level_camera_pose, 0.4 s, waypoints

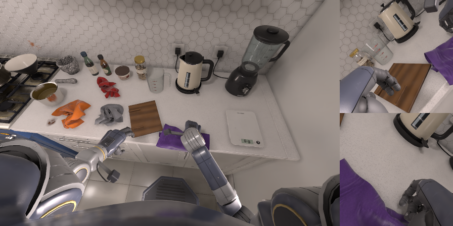R 93 644 277, 0 100 -1, 23 1 97, 29, tips 16 17 107, 16 77 108, 6 44 75, -10 40 66, -21 39 59. L -190 550 195, 10 97 24, -38 25 -89, 60, tips 15 -9 124, 24 -84 125, 6 -84 125, -10 -40 66, -21 -39 59. Base. Head 6 57. Camera 1095, 0 84 54, 100 0 0
R523661319500600499523501597029t500500500i500500500m500500500r500500500l500500500 L453637299510597524462525411060t500500500i500500500m500500500r500500500l500500500 B500500500 E500500

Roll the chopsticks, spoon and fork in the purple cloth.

R523666319500600499523501597029i500500499r499500500 Li500501500
